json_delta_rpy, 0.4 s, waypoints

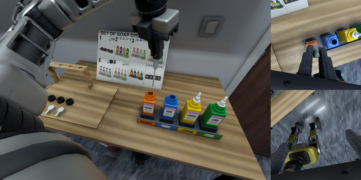R 309 -211 444, 0 0 -100, 0 -100 0, 110. L 428 209 309, 34 -4 -94, -12 -99 0, 13. Base. Head 37 42. Camera 106 51 470, 59 45 -67, 60 -80 0

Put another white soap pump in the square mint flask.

{"right": {"position": {"x": 0.6, "y": -1.0, "z": 0.0}, "rotation": {"roll": 0.1, "pitch": 0.0, "yaw": 0.0}}, "left": {"position": {"x": 17.0, "y": -80.4, "z": -10.3}, "rotation": {"roll": 0.1, "pitch": -0.6, "yaw": -9.5}, "grip": 0.00}, "base": {"forward": -0.2, "left": 0.0, "turn_left": 0.0}, "head": {"pan": -0.1, "tilt": -0.1}}
